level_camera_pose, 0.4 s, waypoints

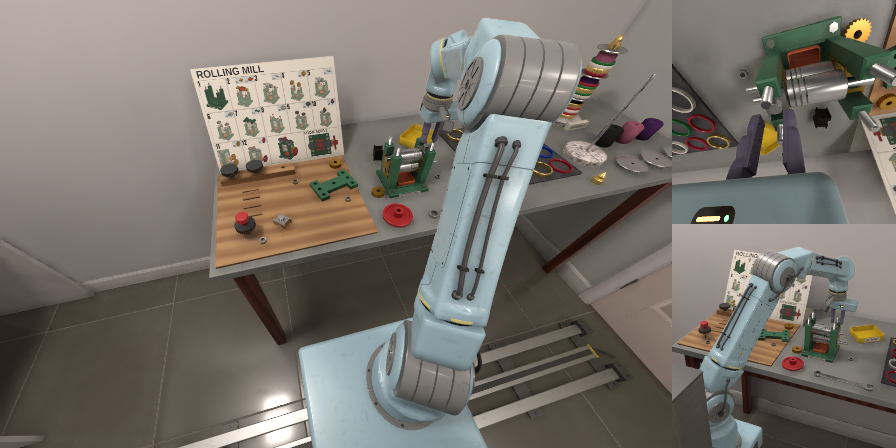R 248 400 631, -1 100 1, -97 -1 -25, 23. Base. Camera 556, 0 78 63, 100 0 0
R562600408499600501403499475023 B500500500

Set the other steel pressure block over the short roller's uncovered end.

R550589401499600501405499468028
